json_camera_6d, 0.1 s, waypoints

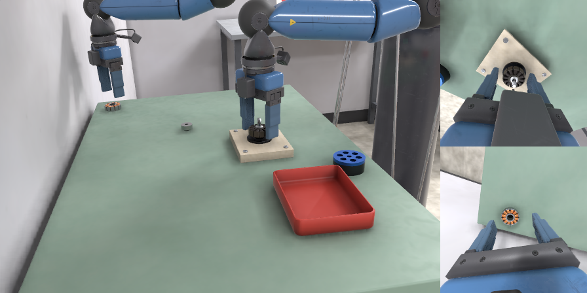R -301 -159 1186, 6 91 40, 59 29 -75, 76. L 84 -40 898, 6 91 40, -61 -29 73, 64. Base. Camera 376, -6 -91 -40
{"right": {"position": [-0.301, -0.159, 1.186], "rotation": [0.801, -0.285, 0.526, 0.595, 0.290, -0.750], "gripper": 0.076}, "left": {"position": [0.084, -0.040, 0.898], "rotation": [-0.787, 0.289, -0.545, -0.615, -0.288, 0.734], "gripper": 0.064}, "base": [0.000, 0.000, 0.000]}

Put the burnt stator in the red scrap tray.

{"right": {"position": [-0.306, -0.146, 1.197], "rotation": [0.836, -0.267, 0.479, 0.545, 0.307, -0.781], "gripper": 0.076}, "left": {"position": [0.084, -0.041, 0.898], "rotation": [-0.786, 0.291, -0.546, -0.616, -0.283, 0.736], "gripper": 0.064}, "base": [0.000, 0.000, 0.001]}
